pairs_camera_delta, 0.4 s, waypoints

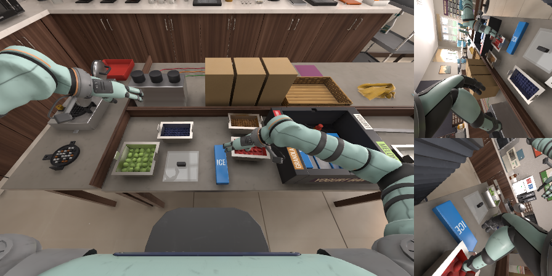R 119 47 559, 0 31 95, -100 1 0, 72, tips 13 -3 105, 18 82 105, 3 82 105. L -255 -124 442, -12 -1 99, -98 18 -12, 66, tips 13 0 104, 20 -78 105, 5 -79 106. Base. Head 0 50. Camera 607, 0 -56 -83

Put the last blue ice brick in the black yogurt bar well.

R: position x=-56 y=+27 z=+21 rotation rx=-1.0 ry=-0.6 rz=-0.4 thumb thumb_x=+0 thumb_y=+0 thumb_z=+0 index index_x=+0 index_y=+0 index_z=+0 middle middle_x=+0 middle_y=+0 middle_z=+0 | L: position x=+0 y=+0 z=+0 rotation rx=-0.2 ry=+0.1 rz=+0.1 grip=-1 thumb thumb_x=+0 thumb_y=+0 thumb_z=+0 middle middle_x=+0 middle_y=+0 middle_z=+0 | base forward=+1 left=+0 turn_left=+0.0 | head pan=-0.1 tilt=-0.1
